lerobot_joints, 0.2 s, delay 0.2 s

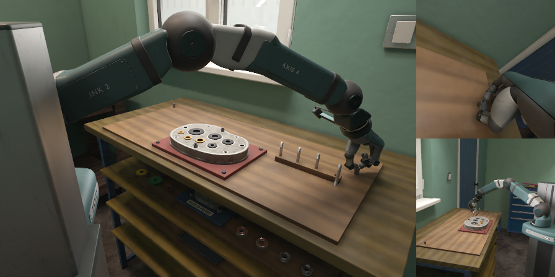R joints 90 57 58 28 0, 74 -755 22, 0 0 -100, 0 -100 0, 1, tips 18 34 106, 19 56 108, 6 44 70. Torso joints 552. Base. Camera -421 -224 385, 88 -22 -41, -24 -97 1
{"j1.pos": 90.1, "j2.pos": 57.2, "j3.pos": 58.0, "j4.pos": 28.0, "j5.pos": 0.1, "grip.pos": 1, "thumb_x.pos": 17.9, "thumb_y.pos": 34.2, "thumb_z.pos": 106.2, "index_x.pos": 19.2, "index_y.pos": 56.0, "index_z.pos": 107.9, "middle_x.pos": 6.4, "middle_y.pos": 43.9, "middle_z.pos": 69.7, "t1.pos": 552.1, "forward.pos": 0.0, "left.pos": 0.0, "turn_left.pos": 0.0}

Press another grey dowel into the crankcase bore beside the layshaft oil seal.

{"j1.pos": 90.1, "j2.pos": 56.8, "j3.pos": 57.9, "j4.pos": 28.6, "j5.pos": 0.1, "grip.pos": 0, "thumb_x.pos": 17.7, "thumb_y.pos": 38.2, "thumb_z.pos": 104.4, "index_x.pos": 19.2, "index_y.pos": 52.3, "index_z.pos": 105.6, "middle_x.pos": 6.5, "middle_y.pos": 43.9, "middle_z.pos": 65.0, "t1.pos": 552.1, "forward.pos": 0.0, "left.pos": 0.0, "turn_left.pos": 0.0}
